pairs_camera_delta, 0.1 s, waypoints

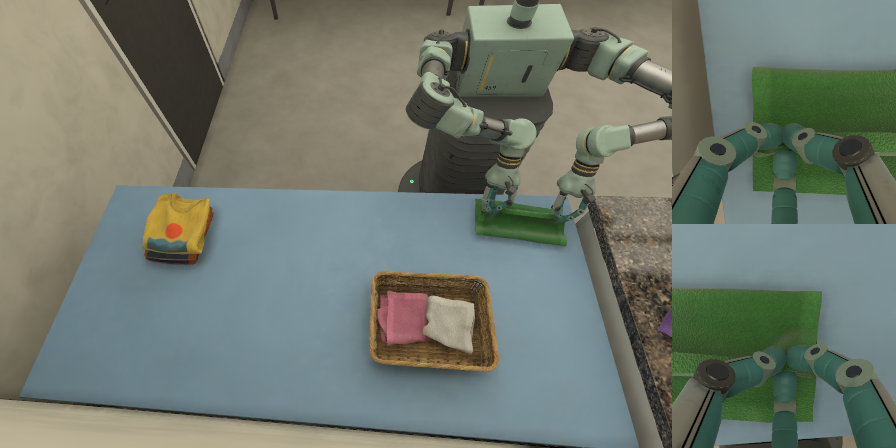R 485 -49 1105, -1 80 59, -78 -38 50, 4, tips 0 -7 147, 9 6 147, -10 7 146. L 677 -23 1075, -3 81 59, -95 17 -28, 2, tips 0 7 147, 6 -5 147, -11 -5 145. Base. Camera 1835, -7 -49 -87

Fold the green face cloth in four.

R: position x=+6 y=-5 z=+35 rotation rx=-3.5 ry=-0.6 rz=+0.7 grip=+39 thumb thumb_x=+0 thumb_y=+33 thumb_z=-25 index index_x=-38 index_y=-23 index_z=-38 middle middle_x=+35 middle_y=-22 middle_z=-34 | L: position x=+4 y=-5 z=+35 rotation rx=-3.4 ry=-0.5 rz=+0.4 grip=+41 thumb thumb_x=+0 thumb_y=-32 thumb_z=-25 index index_x=-36 index_y=+23 index_z=-38 middle middle_x=+34 middle_y=+19 middle_z=-31 | base forward=+0 left=+0 turn_left=+0.0
